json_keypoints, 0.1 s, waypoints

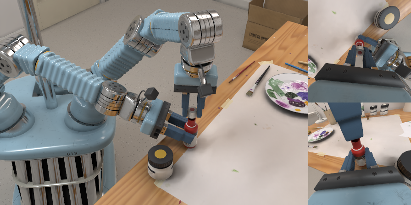R 468 463 46, 35 88 -31, 93 -37 0, 33. L 467 463 123, 0 0 -100, -19 -98 0, 24. Camera 1075 300 683, -75 9 -65, 11 99 0
{"right": {"points": [426.1, 356.4, 83.4, 443.5, 472.2, 46.4, 492.4, 452.9, 46.2]}, "left": {"points": [467.5, 463.7, 243.1, 463.1, 441.5, 123.2, 471.4, 484.9, 123.0]}}

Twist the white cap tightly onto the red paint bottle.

{"right": {"points": [425.4, 356.4, 83.3, 457.8, 466.4, 46.6, 476.8, 459.0, 46.5]}, "left": {"points": [466.9, 465.2, 241.1, 465.5, 455.6, 121.0, 469.1, 475.3, 121.1]}}
